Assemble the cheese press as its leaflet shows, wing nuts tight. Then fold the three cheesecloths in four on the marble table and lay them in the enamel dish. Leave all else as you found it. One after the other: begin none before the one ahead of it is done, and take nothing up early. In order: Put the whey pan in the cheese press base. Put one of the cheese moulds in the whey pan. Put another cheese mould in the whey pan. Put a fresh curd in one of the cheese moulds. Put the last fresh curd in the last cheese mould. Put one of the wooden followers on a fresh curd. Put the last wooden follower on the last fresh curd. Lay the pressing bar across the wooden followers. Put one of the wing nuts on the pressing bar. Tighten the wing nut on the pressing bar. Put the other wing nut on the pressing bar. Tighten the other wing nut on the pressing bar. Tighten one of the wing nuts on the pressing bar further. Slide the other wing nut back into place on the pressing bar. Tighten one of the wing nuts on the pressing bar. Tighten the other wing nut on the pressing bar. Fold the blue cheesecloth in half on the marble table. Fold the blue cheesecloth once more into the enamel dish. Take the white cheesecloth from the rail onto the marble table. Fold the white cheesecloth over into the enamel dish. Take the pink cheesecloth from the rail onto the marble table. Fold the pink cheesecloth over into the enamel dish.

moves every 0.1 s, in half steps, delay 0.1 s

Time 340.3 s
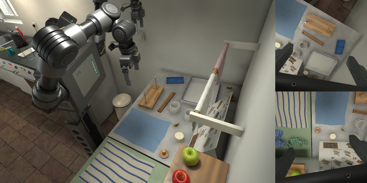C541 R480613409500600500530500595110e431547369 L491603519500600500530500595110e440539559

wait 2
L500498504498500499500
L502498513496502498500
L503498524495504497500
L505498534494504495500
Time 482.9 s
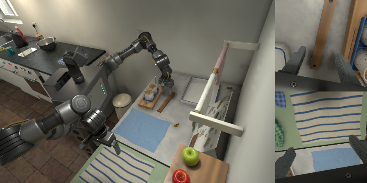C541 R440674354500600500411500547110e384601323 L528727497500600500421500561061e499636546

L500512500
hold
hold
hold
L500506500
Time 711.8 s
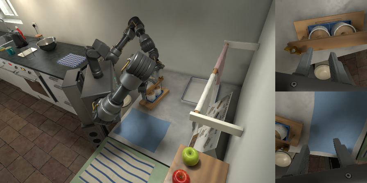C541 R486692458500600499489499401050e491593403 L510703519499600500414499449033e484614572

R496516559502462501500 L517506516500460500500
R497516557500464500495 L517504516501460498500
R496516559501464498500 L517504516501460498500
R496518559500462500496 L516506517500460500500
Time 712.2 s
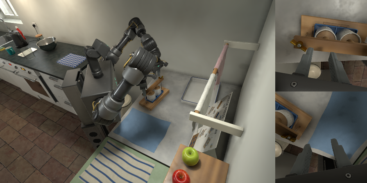C541 R485695470500600499515499401041e493596415 L514704522500600500431500427033e484616574

R494518558502464501500e494510558 L516506517502460501500
R497518557500464500497 L518506516502460501500
R497518553501466498500 L517504516500462500500
R498520546501468498500 L517504516500462500500
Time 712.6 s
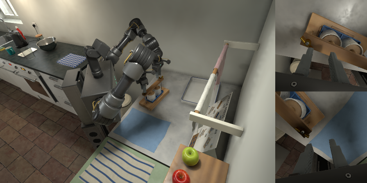C541 R485699482500600499540499408034e491598428 L517705525499600500454500411033e485618575

R500524538502476501500 L516504517500460500500e500504504
R502526530502480501500 L517506516500460500500
R505524521502486501500 L516504513500464500500
R504522514500490500500 L512504511500470500500
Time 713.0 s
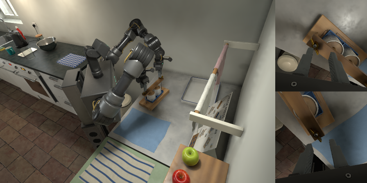C541 R485703489500600500555500416034e492601434 L520706529499600499480499402033e485619577

R502516510500494500500 L509502509501478498500
R499510506501496498500 L505502507501486498500
R499504502
L500500500500498500500
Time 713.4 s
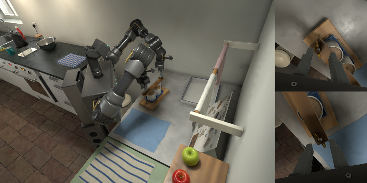C541 R485706491500600500558500419034e492603437 L522706530500600500494500400033e485620577

R501500498
hold
hold
R499502502 L500502500
R499504502500498500497 L500504500
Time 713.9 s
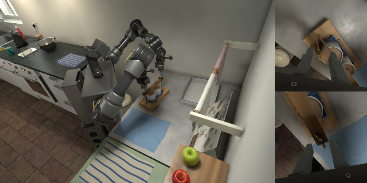C541 R485706491500600500558500419034e492603437 L522707530500600499494499400033e485620577

R499510502499496502500 L497508501502498501500
R500514500499496502500 L495512504502498501497
R499518502500496500500 L495518504500498500500
R497520501500496500497 L495522504500498500500
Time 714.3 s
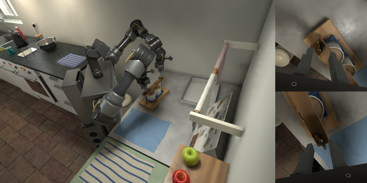C541 R485709491500600500560500420031e493605438 L522708531500600500495500400031e486622578

R497522501 L496522503
R500522500500498500497 L499520502500498500495
R500520500 L500520500
R500516500 L500518500
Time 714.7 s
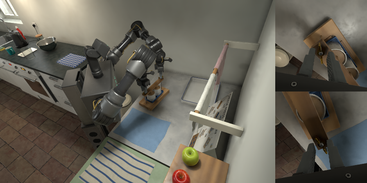C541 R485712492500600500561500421025e494607440 L521712531500600500496500400025e487624578

R500512500 L500512500
R500506500 L500506500
hold
R500500500
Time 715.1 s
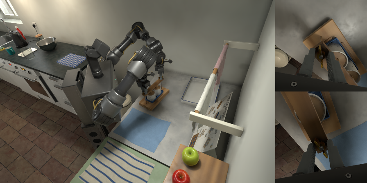C541 R485715492500600500561500421025e495609441 L521715532500600500496500400025e488626579

L498500499
hold
hold
R498500499500500500492 L500500500500500500492
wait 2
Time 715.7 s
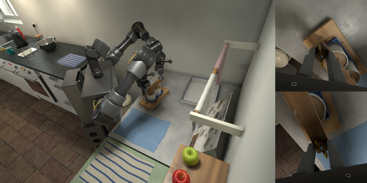C541 R485715492500600500561500421017e495609441 L521715531500600500496500400017e488626579

hold
R500500500500500500492 L500500500500500500491
hold
hold
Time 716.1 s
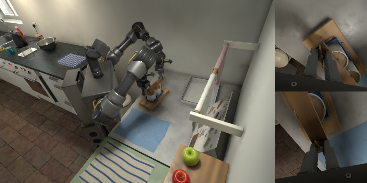C541 R485715491500600500561500421014e495609441 L521715532499600500496500400014e488626579

hold
R500498500500500500494
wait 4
L499498502
L496498503
L493498505
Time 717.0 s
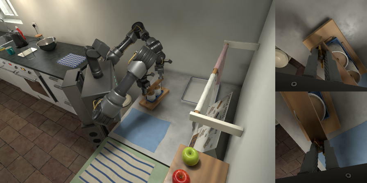C541 R485715491500600500561500421014e495609441 L521715531500600500496500400014e487626579

R501500503 L488498510
L482498513501500498500
L479498514
L478498511
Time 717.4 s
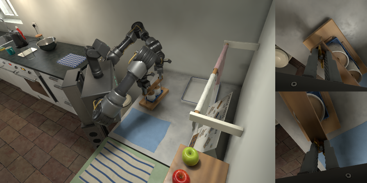C541 R485715492500600499561500421014e495609441 L520715533500600500496500400014e486626581

L479498509
L477498508
L477498510
R498498499501500498500 L477498510e487496511
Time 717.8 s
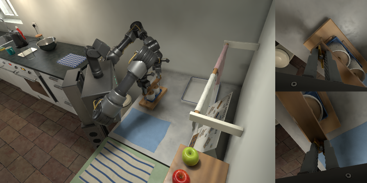C541 R485715492499600500561500421014e495609441 L516715536501600500496500400014e483626585

L477498510e485492510
L477498508
L478498507
R501498498 L484498505
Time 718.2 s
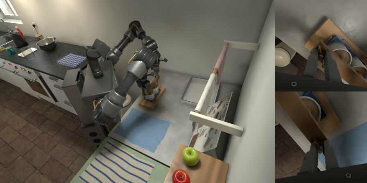C541 R485715492500600500562500421014e495609441 L513715538501600500496500400014e481625587

hold
L493498501
hold
hold
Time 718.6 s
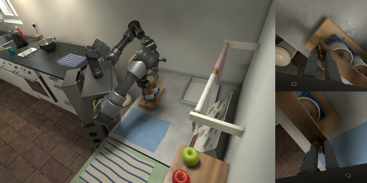C541 R485715492500600500562500421014e495609441 L511715539501600500497500400014e480625588

R500500500500510500500 L496498498499510502500
R500500500500520500500 L496498498499520502500
R500500500500526500500e500498500 L496498498502526501500
R500500500501526498500 L496498498502526501500
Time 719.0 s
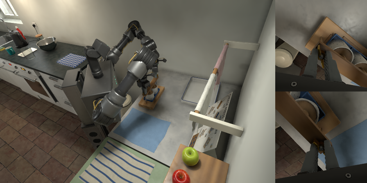C541 R485715492500600500556500417014e496609441 L511715539501600500489500401014e480625588

R500498500501518498500 L496498498500520500500
hold
hold
R500500500500512500500 L496498498499512502500
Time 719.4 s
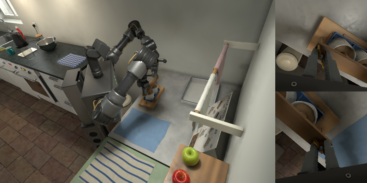C541 R485715492500600500548500412014e495609441 L511715539501600501480501402014e480625588

R500500500500522500500 L496498498499522502500
R500500500500528500500 L496498498499528502500
R500500500500528500500 L496498498500526500500
R500500500500520500500 L496498498500518500500
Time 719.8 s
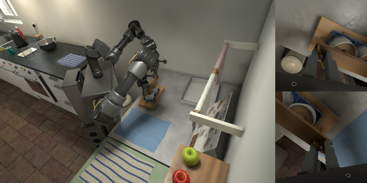C541 R485715492500600500536500407015e496610440 L511715539501600500466501406014e480625588

hold
hold
R502498501500512500500 L496498498499510502500
R502498501500522500500 L496498498499520502500
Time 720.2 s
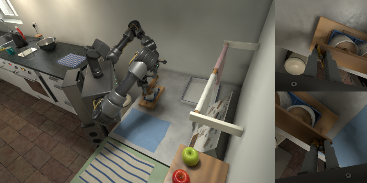C541 R485715492500600500532500405015e496610440 L511715539501600500462501407014e480625588

R502500501500528500500 L496498498499528502500
R503500499501530498500 L496498500499528502500
R503498499501524498500 L496498500500520500500
R503498499
